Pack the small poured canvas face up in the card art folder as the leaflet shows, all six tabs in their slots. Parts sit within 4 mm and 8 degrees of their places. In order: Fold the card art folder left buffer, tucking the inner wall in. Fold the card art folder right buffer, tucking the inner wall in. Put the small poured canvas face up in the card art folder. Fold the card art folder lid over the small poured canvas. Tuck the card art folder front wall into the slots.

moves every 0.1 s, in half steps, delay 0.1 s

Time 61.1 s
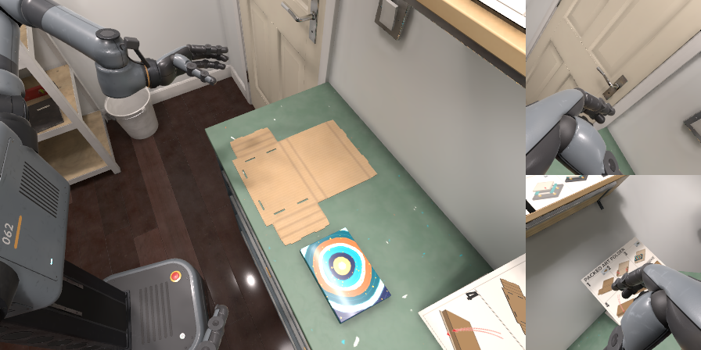C557 R495606264548538579586498449096t517487622i529606624m506607625r482607621e396647197 L466624410596522484488484402096t517513622i529394623m506393625r482393621e344592436

hold
R500494500 L500494500
R500480500e502482500 L500480500e500482500
R500466500e500466500 L500466500e500464500
R500460500e498460500 L498460500e500458500
R498464500e496462501 L498464500e502458500
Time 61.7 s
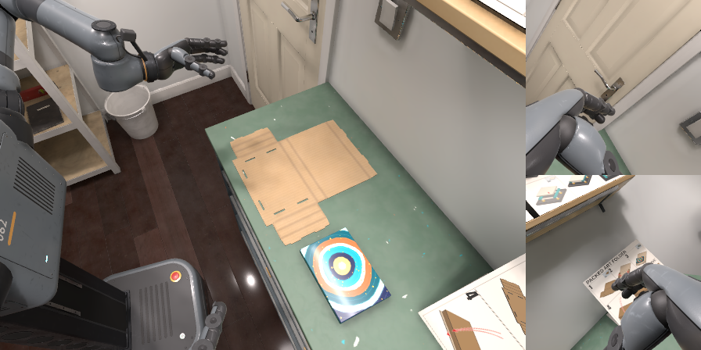C557 R495601264548538579586498449096t517487622i529606624m506607625r482607621e397643197 L466618410596522484488484402096t517513622i529394623m506393625r482393621e344588436

R500476500e496474501 L500478500e502470500
hold
hold
R500500500
hold
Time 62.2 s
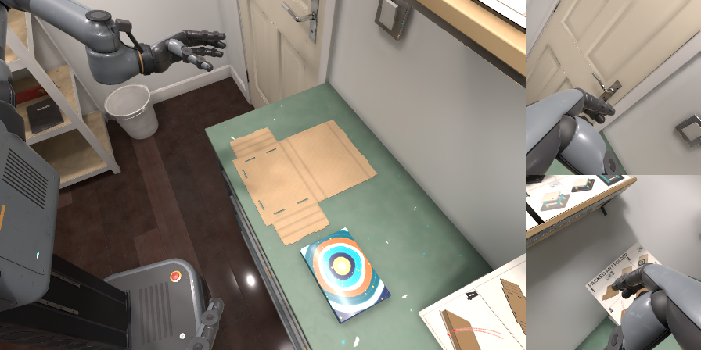C557 R495597264548538579586498448096t517487622i529606624m506607625r482607621e396637197 L466615410596522484488484402096t517513622i529394623m506393625r482393621e344582436

hold
Lt504498501i500498499
Lt530479502i501494497m500493499r500498499
Lt556449492i502478487m500482496r499488495
Lt556422472i504469480m500466487r498480491
Lt523411455i504469477m500468484r497468480
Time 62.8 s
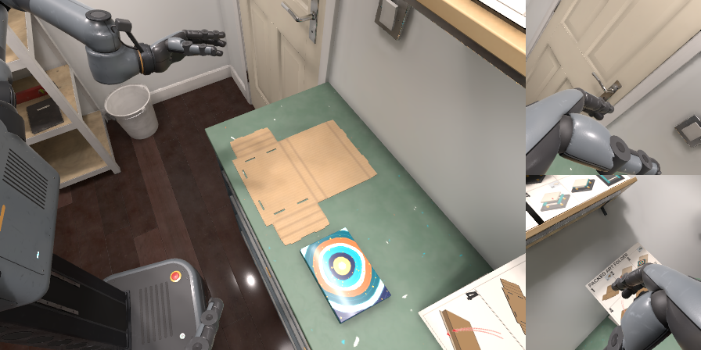C557 R495596264548538579586498449096t517487622i529606624m506607625r482607621e396637197 L466614410596522484488484402084t560483621i530384619m506381623r481386618e344582436

Lt488428459m500478487r498479485
Li501493493m500488490r499488490
Lt487487494i500498497m500496496r499495494
Lt496505505i498518515m500517511r500503502
Lt494520512i494551527m500567517r504541519
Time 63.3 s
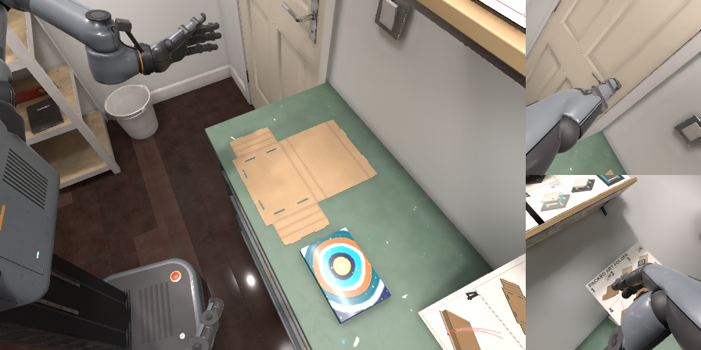C557 R495596264548538579586498449096t517487622i529606624m506607625r482607621e396637197 L466614410596522484488484402027t563400576i533361601m506351606r479359600e344582436

Lt483533512i492573523m500597487r508586504
Lt471542504i493571507m500582459r508591469
Lt470538496i496543497r504557450
Lt477526493r501519461
Lt488513494i500503499m500502493
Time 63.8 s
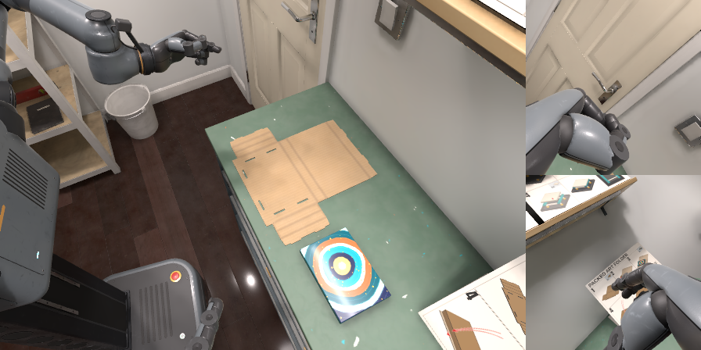C557 R495596264548538579586498448096t517487622i529606624m506607625r482607621e396637197 L466614410596522484488484402000t535447587i523455623m506455581r487458576e344582436

Lt491505494m500501495r500501495
Rt504502501i500502499 Lt492504495i501489504
Rt530521502i501506497m500507499r500502499 Lt493504496
Rt556551492i502522487m500517496r499512495 Lt493504495i501487505m500500499
Rt556578472i504531480m500533487r498520491 Lt493505496i501486506
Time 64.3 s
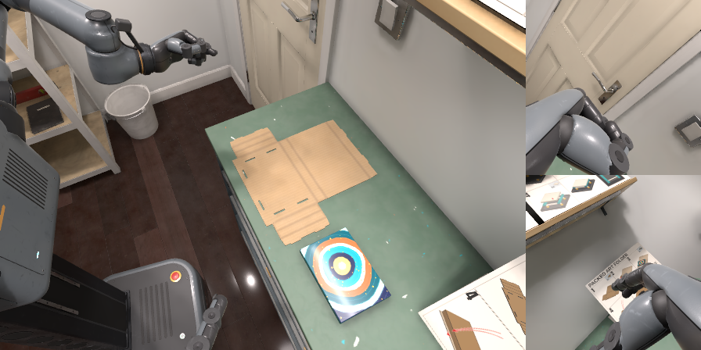C557 R495596264548538579586498448095t534497624i529607623m506611624r482608621e396637197 L466614410596522484488484402000t535453586i523464619m506457575r487460567e344582436

Rt523589455i504531477m500532484r497532480 Lt494505495i501485506
Rt488572458m500523486r498521485 Lt494506496
Ri501507493m500512490r499512490 Lt495506495
Rt488512494i500502497m500507494r499506494 Lt495507496i501483507
Rt497495506i498482515m500487510r500498502
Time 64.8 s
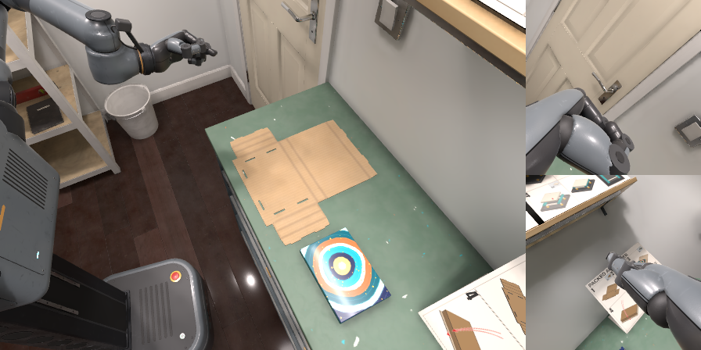C557 R495596264548538579586498448027t563600575i533640600m506648606r479639602e397637197 L466614410596522484488484402000t535455586i523465618m506456575r487460567e344582436

Rt494480513i494449527m500436519r504462518 Lt496506496
Rt482468512i492427523m500401491r508415507 Lt496506496
Rt469458504i493429507m500414463r508409470
Rt468461495m500456453r504440451
Rt479476494r501479461 Lt497503497i501492502
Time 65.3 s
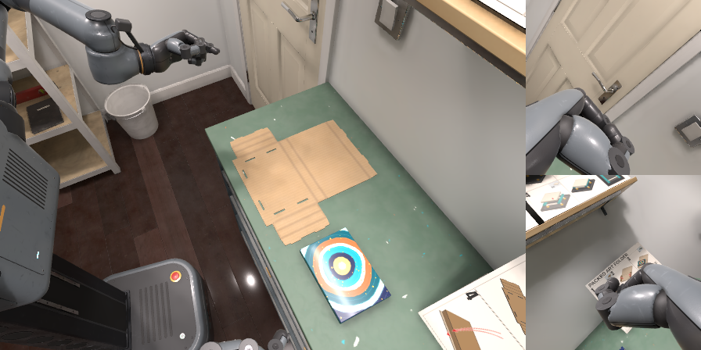C557 R495596264548538579586498449000t541564588i524558627m506548593r487549596e397637197 L466614410596522484488484402000t533459582i524452624m506456575r487460567e344582436

Rt490489495r500496486 Lt498501498i500499500
Rt490494495i500505502m500500496r500499494 Lt498500499i500501499
Rt491496496r500500496 Lt497500499i500499500 B503500504
Rt491496494i501509504 Lt498499499 B513500517
Rt491496496 Lt498499499i500498501 B525501533
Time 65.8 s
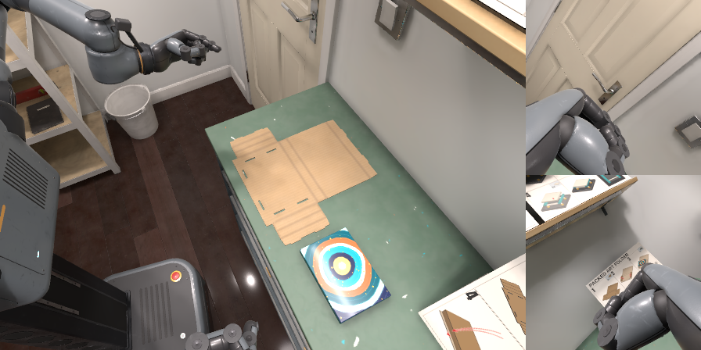C557 R495596265548538579586498449000t535547586i522535618m506544575r487540567e397637197 L465614411596522485488484402000t529459582i524449624m506456575r487460567e344582436

R511504506t492495496 L507504505t498498499 B530501542
Rt493495495i501512505 Lt498498499 B525501534
Rt493494496i501513505 Lt497498499i500502500 B513500515
R485494492i501514505 L491494493t497499499i500503499
Rt494494496i501514506 Li500504499
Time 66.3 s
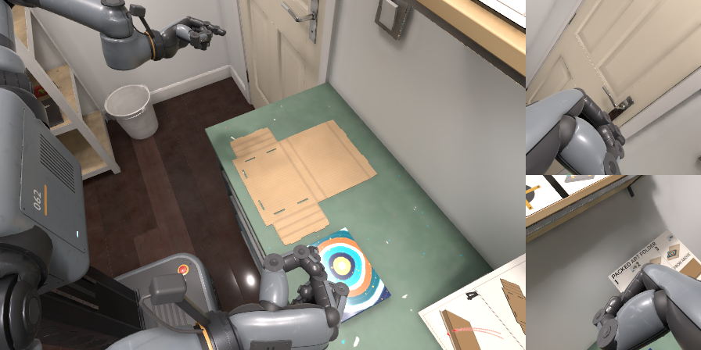C557 R513597285539539584591498459000t535545585i522535618m506544575r487540567e422637206 L467615427597523495499483401000t526457581i524448625m506456575r487460567e341583437

Rt494493496 Lt498499500i500504499
Rt495493496i501515506 L505502503i500503499
hold
hold
Rt495494496
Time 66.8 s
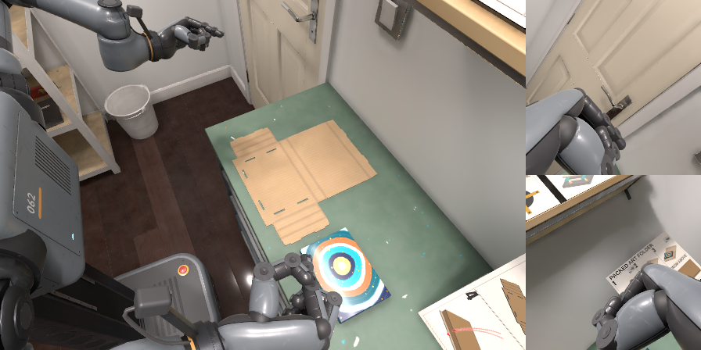C557 R511597283539538584591498458000t536544585i522535618m506544575r487540567e420638205 L466615425597522495498484401000t523456581i523453624m506456575r487460567e342582437

hold
Rt495494495
hold
L500504500498500500500
L497510496492502501500
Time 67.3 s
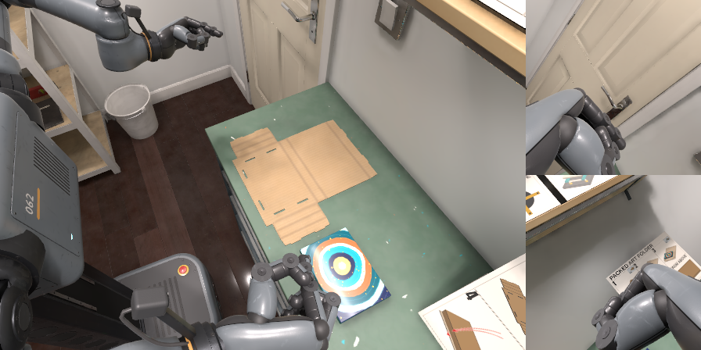C557 R510597283539538584591498458000t536544585i522535618m506544575r487540567e420638206 L466614425597522495498484401000t523456581i523453624m506456575r487460567e342582437

L494518491482502501500
L493528485472504503500
L494536477462506502500
L493540469452506502500e486524500
L491540459443506501500e484530501
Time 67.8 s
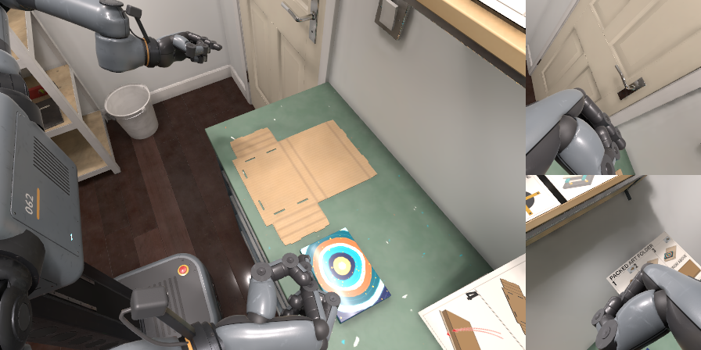C557 R510596283539538584591498458000t536544585i522535618m506544575r487540567e420638206 L464622420597521486496459409000t523456581i523453624m506456575r487460567e340584437

L491536447433506499500e482536501
L493528436422506497500e482540501
L496512430414506492500e482544499
L500496427405504490500e484546499
L502476429396502485500e487554496
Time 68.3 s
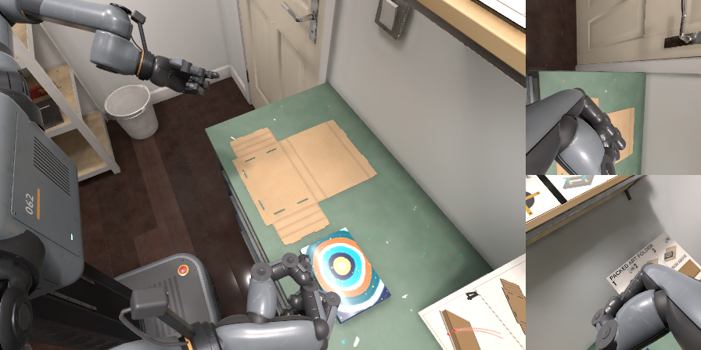C557 R510596283539538584591498458000t536544585i522535618m506544575r487540567e420638206 L463628403596501474490410458000t523456581i523453624m506456575r487460567e336594437

L507454436389498482500e486560498
L510438454386496483500
L516426473379492482500
L520422499375488483500e503568495
L520430523376486485500e509574490
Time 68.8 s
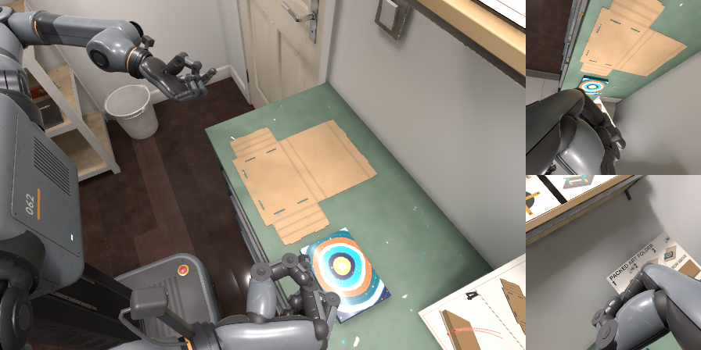C557 R510596282539538584591498458000t536544585i522535618m506544575r487540567e420638205 L466611392594467500473423558000t523456581i523453624m506456575r487460567e334609437

L524444545374482489500
L526468560375478493500
L530496568376478499500e526578487
L533526565381480506500e530574487
L536554555389480513500e534566486
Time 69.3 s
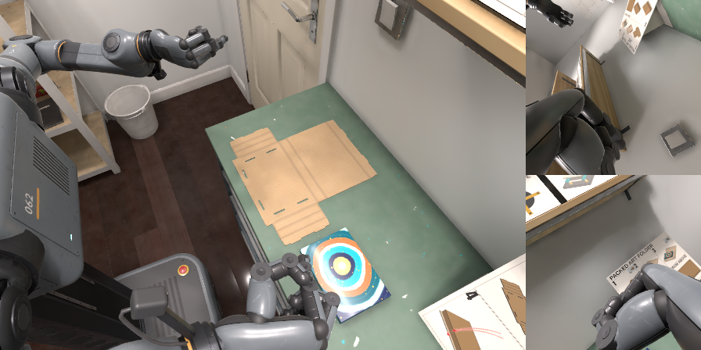C557 R510597283539538584591498458000t536544585i522535618m506544575r487540567e420638206 L473603408587493548454523586000t523456581i523453624m506456575r487460567e338627435

L535576537398482519500e536558486
L533592515405484526500e536552486
L530600495414486531500e536544488
L524602476424490533500e536538486
L518600462435494533500e534532488
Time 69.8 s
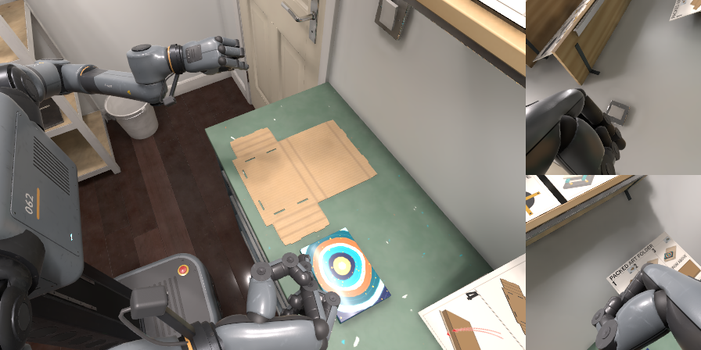C557 R510596283539538584591498458000t536544585i522535618m506544575r487540567e420637206 L481629413573556538433567532000t523456581i523453624m506456575r487460567e348641432

L510588454445496532500e531526491
L506578450454498530500e529522491
L502564451464500526500
L499550458471500523500
L497534468481500517500
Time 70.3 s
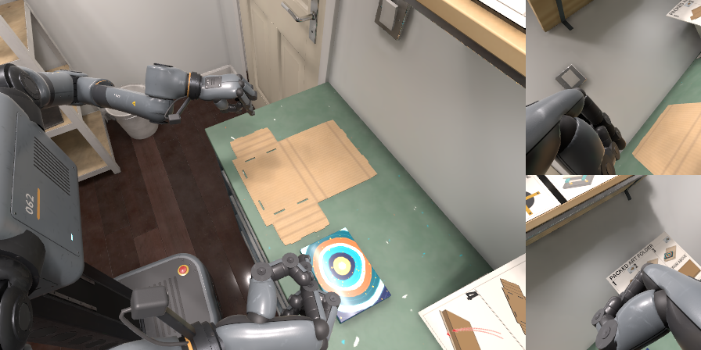C557 R510596282539538584591498458000t536544585i522535618m506544575r487540567e420638206 L483652399553585508415553502000t523456581i523453624m506456575r487460567e356649428

L497520480490502510500
L499508492495502505500
L500500498
hold
hold
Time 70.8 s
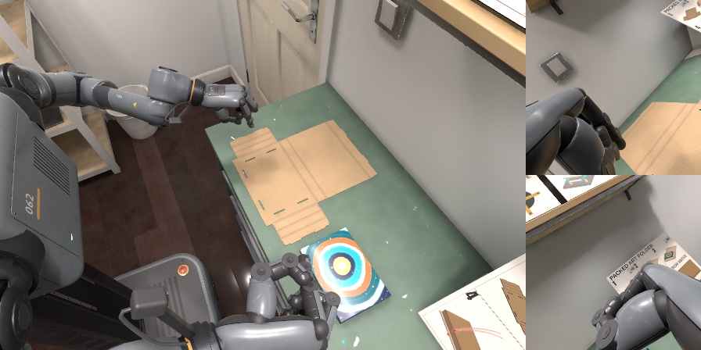C557 R510596283539538584591498458000t536544585i522535618m506544575r487540567e420638206 L482656395547588500412547499000t523456581i523453624m506456575r487460567e359650428

hold
R499498504502498500500
R494496515511496502500
R489492532523490506500e502502502
R480484550537484512500e504500501
R472476564552478520500e509504505
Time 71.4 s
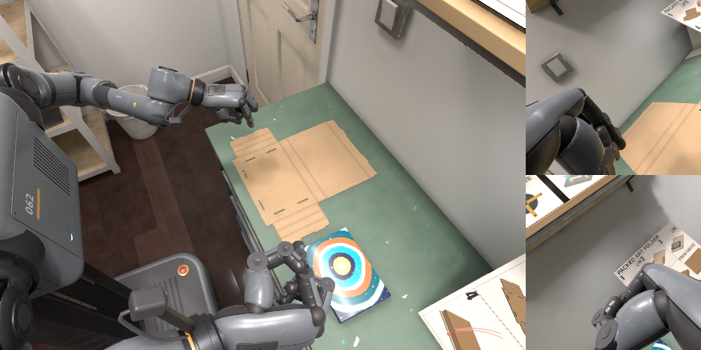C557 R508595288533528590593506463000t536544585i522535618m506544575r487540567e421638206 L482655395547588501412547499000t523456581i523453624m506456575r487460567e359650428

R465466571567474527500e512510508
R459456572581470537500e512512510
R458448564592466549500e514512512
R462440553600462564500e516514513
R476440537606460577500e517516515
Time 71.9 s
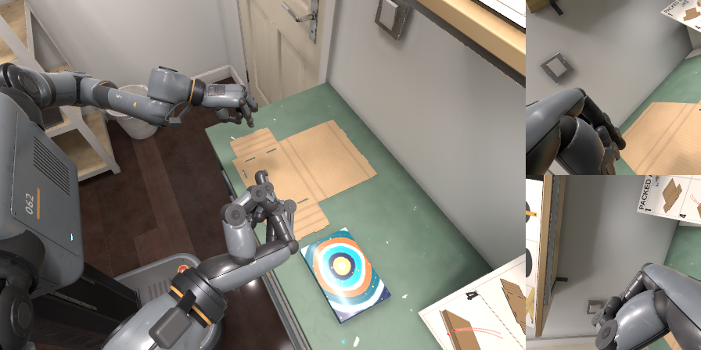C557 R497581306509465593585551511000t536544585i522535618m506544575r487540567e424640208 L482656395547588501412547499000t523456581i523453624m506456575r487460567e359650428

R493446519611458591500e517516517
R517464505611458605500e519518517
R542488497609458617500e519518519
R562520497609460626500e520518521
R576558505604464633500
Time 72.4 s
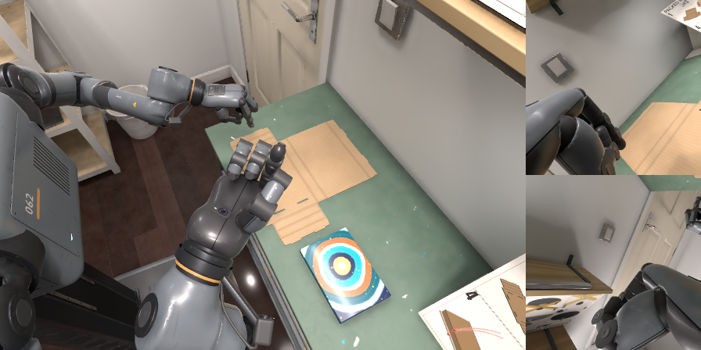C557 R503570308552421533508542590000t536544585i522535618m506544575r487540567e429643212 L482655395547588501412547499000t523456581i523453624m506456575r487460567e359650428

R576594516596468634500
R566624527588474633500
R547648541579482633500e515514518
R524660549568488628500e515508514
R503660552555494620500e514504512
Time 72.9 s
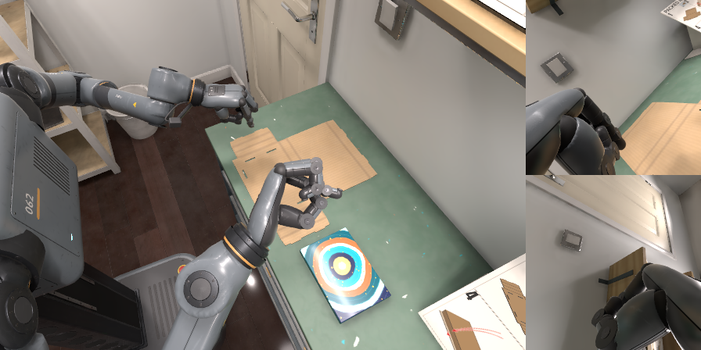C557 R522605314598512516493448585000t536544585i522535618m506544575r487540567e434647217 L482656395547588501412547499000t523456581i523453624m506456575r487460567e359650428

R482654550543500610500e514502510
R467640544533506598500e514500508
R459620535524508583500e511500506
R458598527515508566500e509500505
R461574521509506551500e509500505
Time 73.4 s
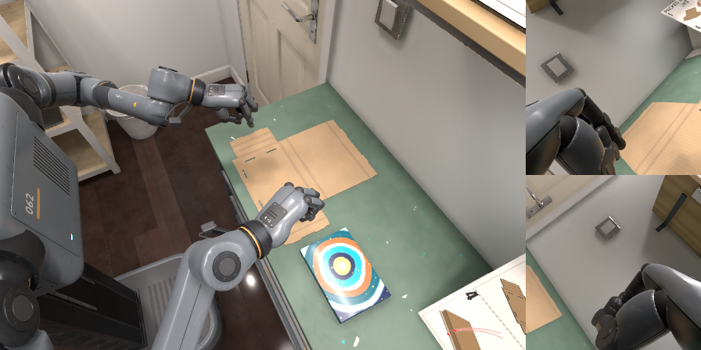C557 R513646327553579530553442562000t536544585i522534618m506544575r487540567e437649220 L482656395547588501412547499000t523456581i523453624m506456575r487460567e359650428

R472546513504504536500e507498503
R485524507501504520500e504498501
R494508503501502506500
hold
hold
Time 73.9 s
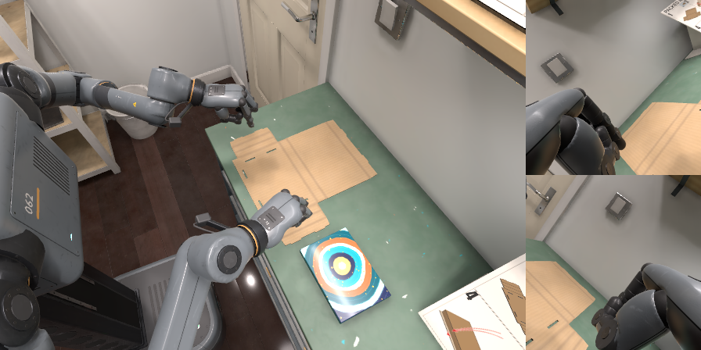C557 R507656329535588531567453558000t536544585i522534618m506544575r487540567e438649221 L482656395547588501412547499000t523456581i523453624m506456575r487460567e359650428

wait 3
R500498498
hold
hold
Rt496499498i501511505
Rt497509508i501510505
Rt497510508
Rt496511507i501509504
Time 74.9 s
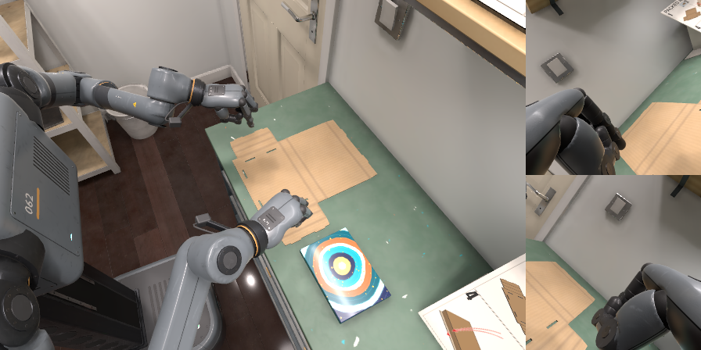C557 R507655329535588531567453558000t536546586i523536619m506544575r487540567e438649221 L482656395547588501412547499000t523456581i523453624m506456575r487460567e359650428

Rt496513501i501509503
Rt496515498i501509503
Rt496515497i501509502
Rt496516494i501508502
Rt496516492i501508501
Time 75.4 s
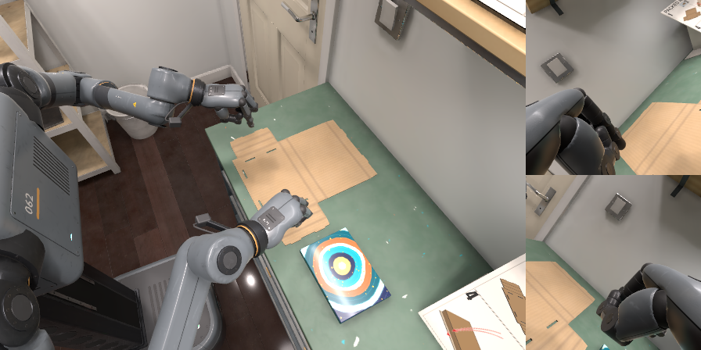C557 R507655329535588531567453558000t536561592i524558627m506544575r487540567e438649221 L482656395547588501412547499000t523456581i523453624m506456575r487460567e359650428

Rt496517491i501508501
Rt495516490i501508501
Rt495515491i501508500
Rt494502491i499490499
Rt490478488i498475496
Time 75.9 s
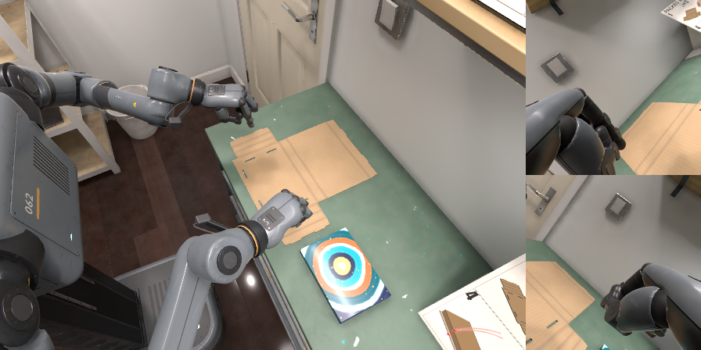C557 R507655329535588531567453558000t536571593i526575629m506544575r487540567e438649221 L482656395547588501412547499000t523456581i523453624m506456575r487460567e359650428

Rt491475488i498476496
Rt491481489i499487497
Rt493490492i500501500
Rt494494494
Rt494495494i501511504
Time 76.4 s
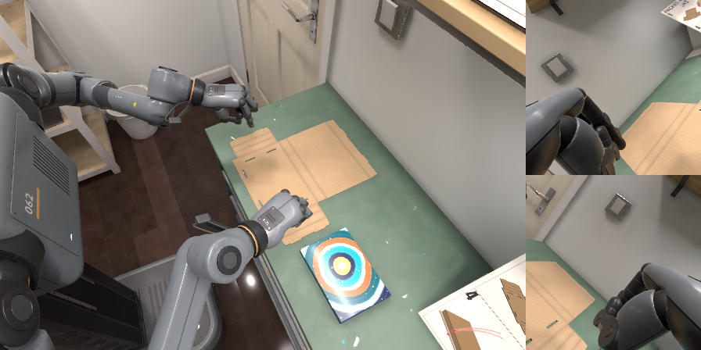C557 R507655329536588531567453558000t534546587i523540621m506544575r487540567e438649221 L482656395547588501412547499000t523456581i523453624m506456575r487460567e359650428

Rt494495495i501514505
Rt494496494
Rt497505503i501510504
Rt496510508i501510504
Rt495511508i501510503
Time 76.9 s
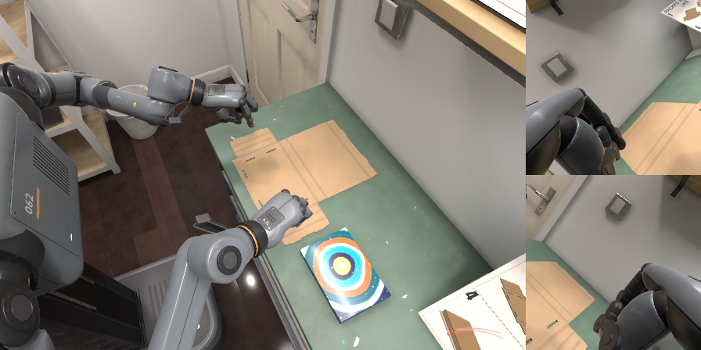C557 R507655329535588531567453558000t532542586i523546623m506544575r487540567e438649221 L482656395547588501412547499000t523456581i523453624m506456575r487460567e359650428

Rt493504510i501509503
Rt492499512i501509502
Rt493497512i501509502
Rt495495512
Rt496493511i501508501
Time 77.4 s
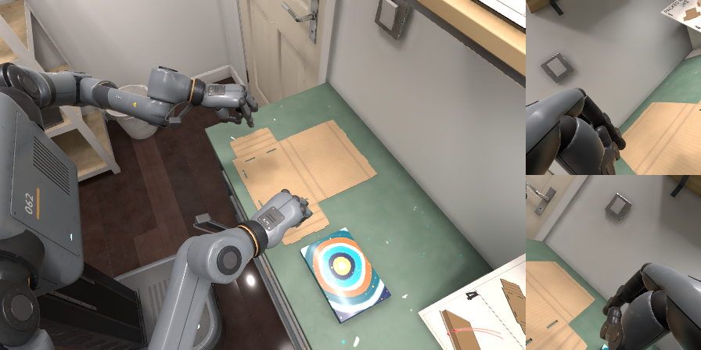C557 R507655329535588531567453558000t524545603i525563628m506544575r487540567e438649221 L482656395547588501412547499000t523456581i523453624m506456575r487460567e359650428

Rt497493510i501508501
Rt497495508i501508500
Rt498496506i501508500
Rt498495506i501508500
Rt498491507
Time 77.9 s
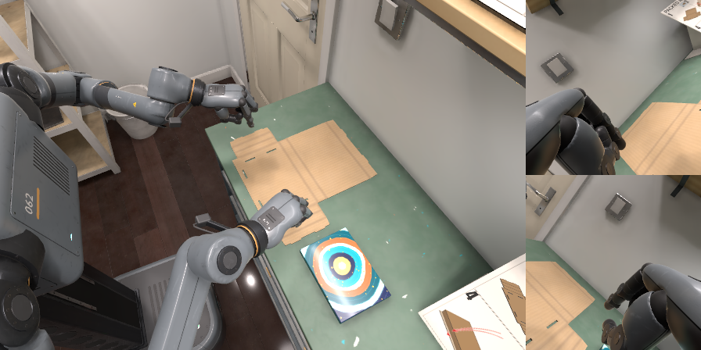C557 R507655329536588531567453558005t519536617i526572629m506544575r487540567e438649221 L482656395547588501412547499000t523456581i523453624m506456575r487460567e359650428

Rt498494505i501508500
Rt500514500i501508500
Rt504529489i501508500
Rt507535481i501508499
Rt508532477i501508499
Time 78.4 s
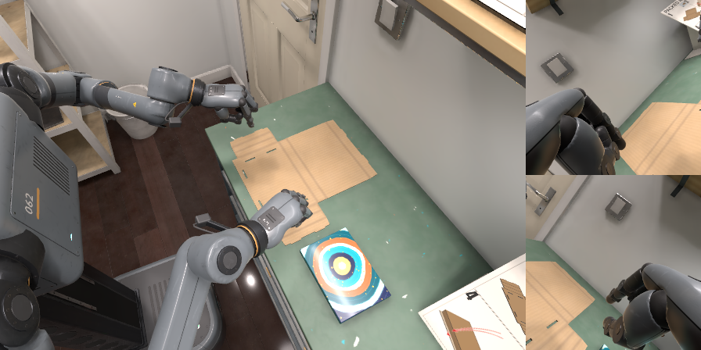C557 R507655329535588531567453558000t519549618i527583629m506544575r487540567e438649221 L482656395547588501412547499000t523456581i523453624m506456575r487460567e359650428

Rt507526476i501508499
Rt505518481
Ri501508498
Ri501507498
Ri501507498
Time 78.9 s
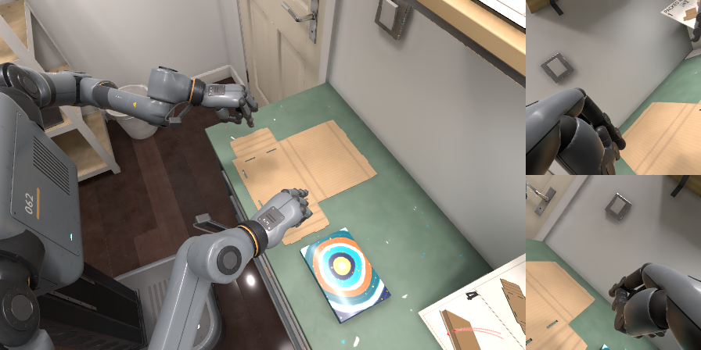C557 R507655329536588531567453558000t526574598i528595627m506544575r487540567e438649221 L482656395547588501412547499000t523456581i523453624m506456575r487460567e359650428

Ri501507498
Ri501507498
Ri501507498
Rt500496492i499490503
Rt497475490i495453503
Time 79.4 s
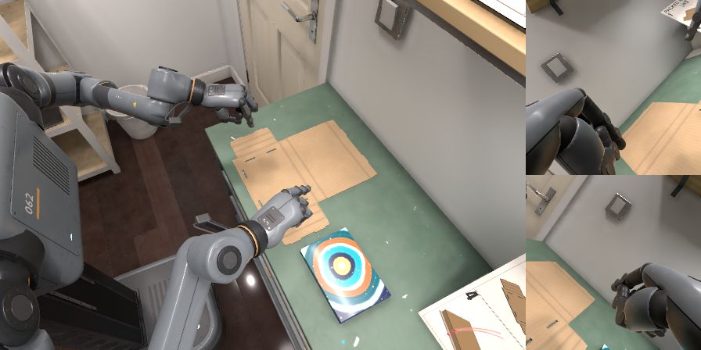C557 R507655329536588531567453558000t527579593i529605624m506544575r487540567e438649221 L482656395547588501412547499000t523456581i523453624m506456575r487460567e359650428

Rt497470489i495447501
hold
Rt499490493
Rt500495496i499493498
hold
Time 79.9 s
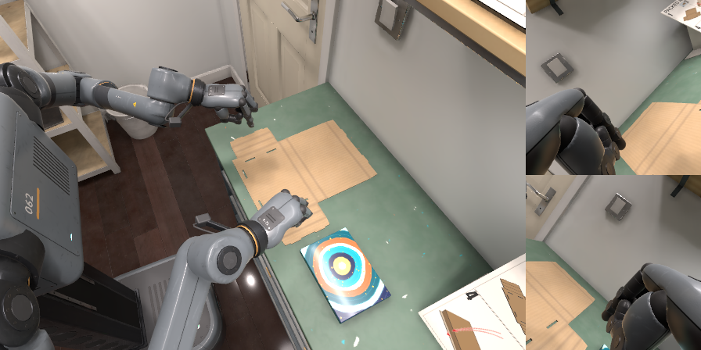C557 R507655329536588531567453558000t524547583i524552625m506544575r487540567e438649221 L482656395547588501412547499000t523456581i523453624m506456575r487460567e359650428

Rt500498499i500499500
Rt500499499i500497499
R497502507500498500500i500497499 L498502502
R484514537502486500500 L488516514
R471526570506472497500 L480532528498498502500
R463532583508468497500 L475540535497498505500
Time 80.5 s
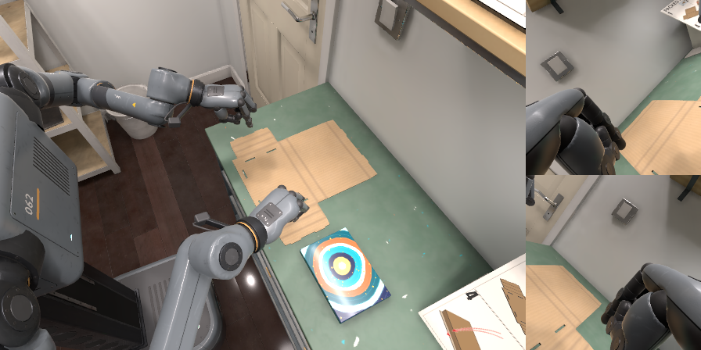C557 R505658335533588534562452562000t524544581i524548624m506544575r487540567e439650222 L481658397546589501411546498000t523456581i523453624m506456575r487460567e357649428

R462534586508468497500 L475540535
R462534586508466497500 L475540533496500503500
R464534585506466497500 L475540535496500503500
R462534586506466499500 L475540535497500505500
R462534586508466499500 L477540534
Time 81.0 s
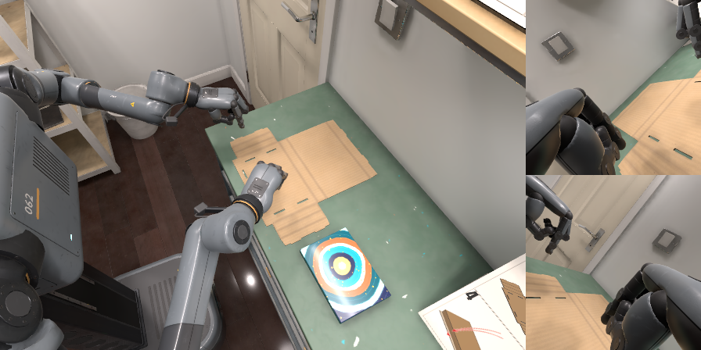C557 R494667359523585548539447575000t524544581i524548624m506544575r487540567e445654232 L474669406544590498410544496000t523456581i523453624m506456575r487460567e345646427

R462534588508466497500 L477540534498498502500
R464534585508466497500 L477538530496498503500
R462534586508466499500 L480536526499500504500
R464534585508466499500 L487532520501500506500
R467538579506468499500 L492528512503500508500
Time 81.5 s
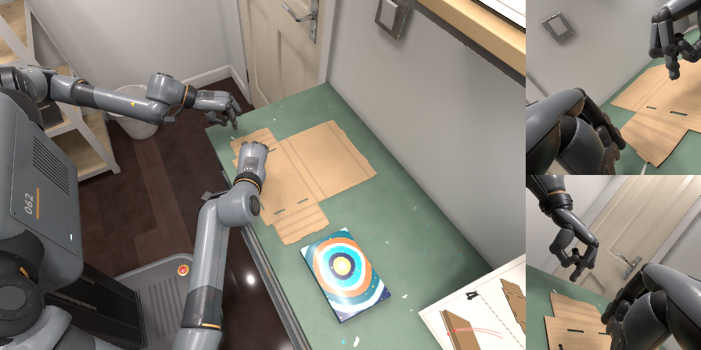C557 R483676383508581558512441580000t524544581i524548624m506544575r487540567e457653247 L468679414541591497409541495000t523456581i523453624m506456575r487460567e338643426

R473542567506472499500 L495526507504500510500
R483542541504484499500 L498522502504500510500
R493540517 L502520500504500510500
R495540505 L502518498506500509500
R498538502 L501516496506500509500
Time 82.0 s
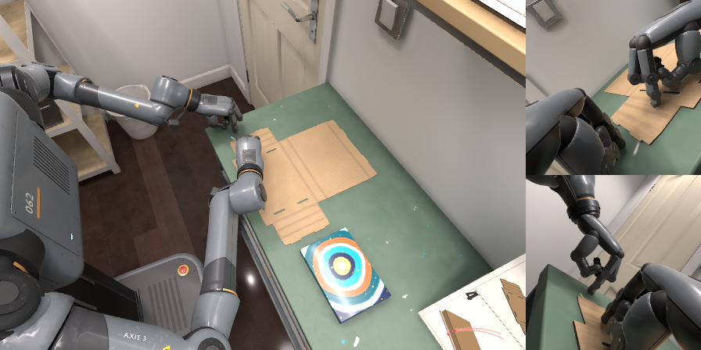C557 R478687395499579562499438579000t524544581i524548624m506544575r487540567e466648260 L467686416533594500406533496000t523456581i523453624m506456575r487460567e339642428

R500530500i500498499 L505508491
Ri500498499 L508508486i500499500
Ri500498499 L512508486
Ri500496499 L512508486
Ri500495499 Li500496502
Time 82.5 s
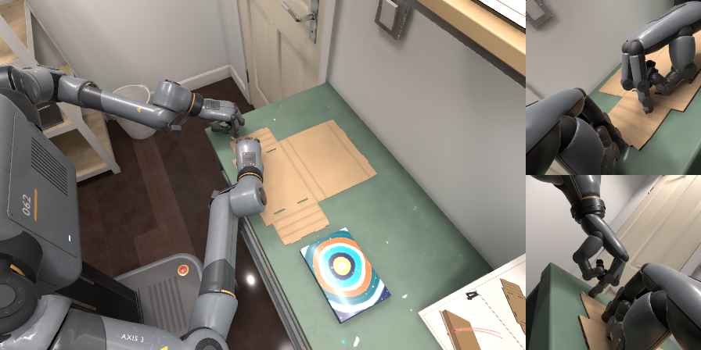C557 R478688395499577563499437577000t524544581i524550625m506544575r487540567e465649261 L468687412530595502405530497000t523456581i523455623m506456575r487460567e343644428

L503508493
Li500496502
Ri500496498 Li500497501
Ri500495498 L505506493
R500530502 L508506486501500504500
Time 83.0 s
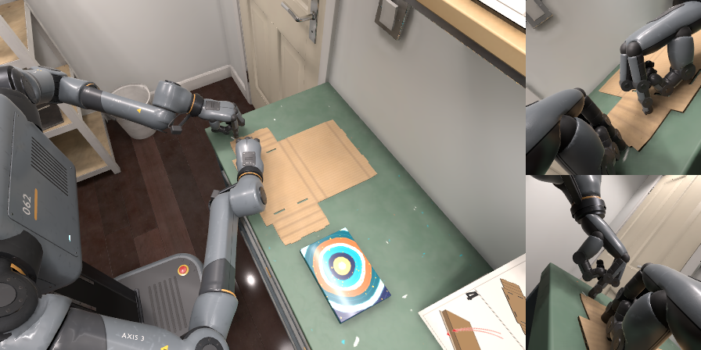C557 R478688395499577563499437577000t524544581i524549624m506544575r487540567e465649261 L468687412530595502405530497000t523456581i523455623m506456575r487460567e343645427

R499532504 L511506480503500504500i500499501
R499534506i499493497 L507504481491500497500
R499536504i500495498 L503500483478502490500i500496502
Ri500495498 L503496483469502483500i501493502
L506494485464502480500
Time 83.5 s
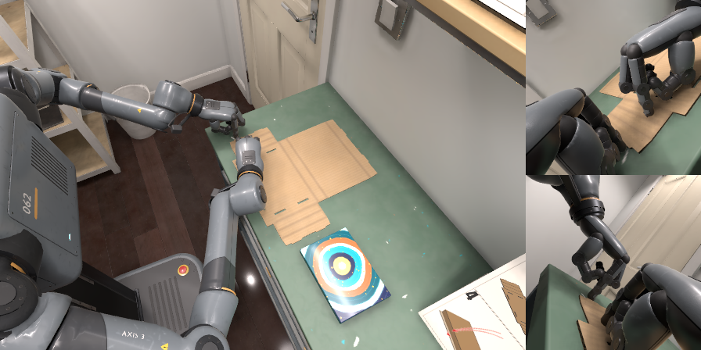C557 R478687396499577564499436577000t524544581i523545623m506544575r487540567e465649262 L468687412533594497406533494000t523457581i523457622m506456575r487460567e343646427

L506496485464502480500i501491503
Ri500498499 L504496487464500480500i501489504
L506494485472500478500i501488505
R498540502 L507494483483498481500
Ri500499500 L508498478i501488505
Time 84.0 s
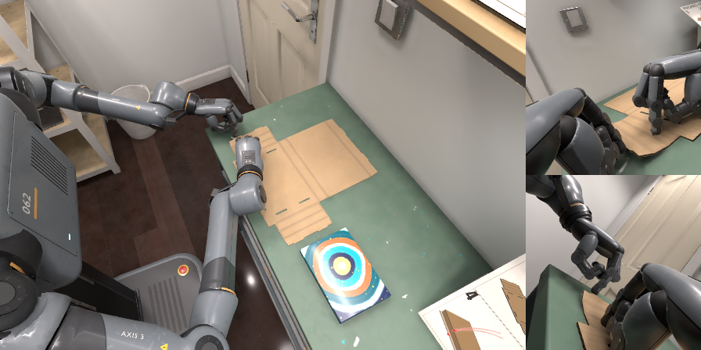C557 R478687396499577563499437577000t524544581i523543622m506544575r487540567e465649262 L469684411550582473413547484000t523456581i523459620m506456575r487460567e337645424

L510502478
L508512485496500499500i501489505
R499538504i500501500 L504524497
R499536506i500499499 L500522514495498497500i500499501
R499534508 L495518519493500497500
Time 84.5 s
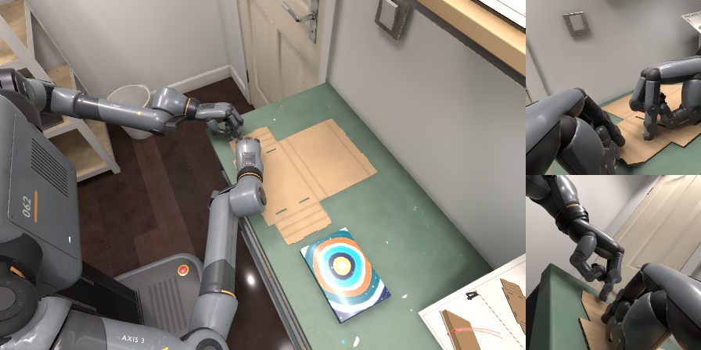C557 R478688395499577564499436577000t524544581i524548624m506544575r487540567e465649261 L470685408553580471415549482000t523456581i524448625m506456575r487460567e336648421

R499534508494500499500i500499499 L496512515496500499500i500503499
Ri500500499 Li500502499
Ri500501500 Li500503499
Li500504499
Ri500501500 Li500505499
